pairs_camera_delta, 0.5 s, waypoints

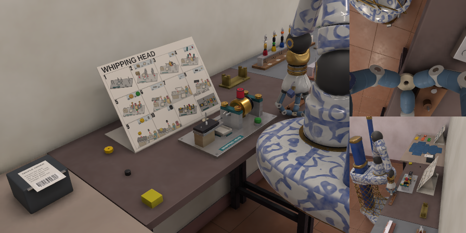R 403 -8 1217, 10 89 45, -54 -33 77, 18, tips 0 -19 132, 14 8 133, -14 8 133. Base. Camera 581, -9 -89 -45

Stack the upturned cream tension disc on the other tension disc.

position x=-24 y=-36 z=-5 rotation rx=-0.1 ry=-0.7 rz=-0.4 grip=-15 thumb thumb_x=+0 thumb_y=+3 thumb_z=-2 index index_x=-5 index_y=-3 index_z=-3 middle middle_x=+4 middle_y=-3 middle_z=-3 | base forward=+0 left=+0 turn_left=+0.0
